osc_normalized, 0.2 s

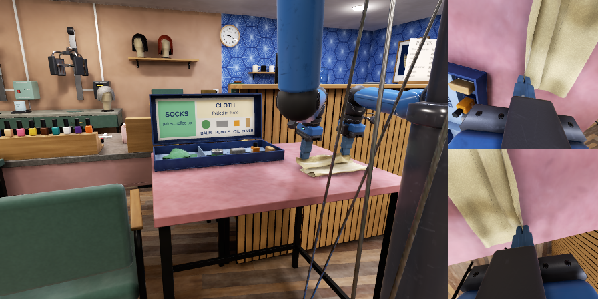R 523 -138 49, 13 4 -99, 95 27 14, 2. L 464 46 51, 16 4 -99, -95 -28 -16, 2. Base. Camera -464 366 309, 97 -1 -25, -1 -100 0

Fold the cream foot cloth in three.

[-0.147, -0.044, 0.001, 0.038, -0.170, 0.003, 1.00, -0.180, -0.049, 0.000, 0.040, -0.137, -0.002, 1.00, 0.000, 0.000, 0.000]
